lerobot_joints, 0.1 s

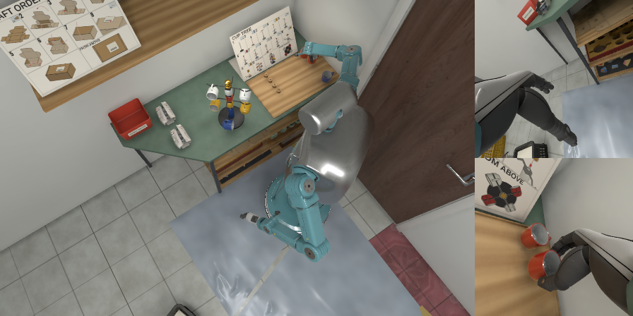R joints 8 73 -30 72 36 -64 81, 303 -708 860, -24 -7 -97, 26 -97 0, 51, tips 15 12 124, 24 77 125, 7 77 125. L joints -46 33 1 108 6 -21 27, 189 360 734, 0 0 -100, -100 0 0, 96, tips 15 12 123, 21 -106 124, 4 -106 125. Torso joints 390. Base. Camera 57 673 2586, 19 -31 -93, -89 -46 -3
{"right_j1.pos": 8.5, "right_j2.pos": 73.1, "right_j3.pos": -30.3, "right_j4.pos": 71.8, "right_j5.pos": 35.6, "right_j6.pos": -63.9, "right_j7.pos": 81.3, "right_grip.pos": 53, "right_thumb_x.pos": 15.3, "right_thumb_y.pos": 11.8, "right_thumb_z.pos": 124.3, "right_index_x.pos": 23.8, "right_index_y.pos": 77.4, "right_index_z.pos": 125.3, "right_middle_x.pos": 6.6, "right_middle_y.pos": 77.5, "right_middle_z.pos": 125.3, "left_j1.pos": -46.0, "left_j2.pos": 32.8, "left_j3.pos": 0.7, "left_j4.pos": 108.3, "left_j5.pos": 6.4, "left_j6.pos": -21.0, "left_j7.pos": 26.8, "left_grip.pos": 100, "left_thumb_x.pos": 15.2, "left_thumb_y.pos": 12.0, "left_thumb_z.pos": 123.1, "left_index_x.pos": 21.2, "left_index_y.pos": -105.7, "left_index_z.pos": 124.2, "left_middle_x.pos": 4.1, "left_middle_y.pos": -106.2, "left_middle_z.pos": 125.3, "t1.pos": 389.9, "forward.pos": 0.0, "left.pos": 0.0, "turn_left.pos": 0.0}

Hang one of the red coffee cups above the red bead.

{"right_j1.pos": 3.0, "right_j2.pos": 80.8, "right_j3.pos": -28.9, "right_j4.pos": 80.8, "right_j5.pos": 37.7, "right_j6.pos": -64.0, "right_j7.pos": 86.6, "right_grip.pos": 37, "right_thumb_x.pos": 15.9, "right_thumb_y.pos": 27.9, "right_thumb_z.pos": 122.5, "right_index_x.pos": 22.8, "right_index_y.pos": 68.9, "right_index_z.pos": 124.3, "right_middle_x.pos": 6.5, "right_middle_y.pos": 68.9, "right_middle_z.pos": 123.4, "left_j1.pos": -46.1, "left_j2.pos": 32.9, "left_j3.pos": 0.7, "left_j4.pos": 108.2, "left_j5.pos": 6.4, "left_j6.pos": -20.9, "left_j7.pos": 26.8, "left_grip.pos": 100, "left_thumb_x.pos": 15.2, "left_thumb_y.pos": 11.9, "left_thumb_z.pos": 123.1, "left_index_x.pos": 21.2, "left_index_y.pos": -105.6, "left_index_z.pos": 124.3, "left_middle_x.pos": 4.1, "left_middle_y.pos": -106.1, "left_middle_z.pos": 125.3, "t1.pos": 390.0, "forward.pos": 0.0, "left.pos": 0.0, "turn_left.pos": 0.0}
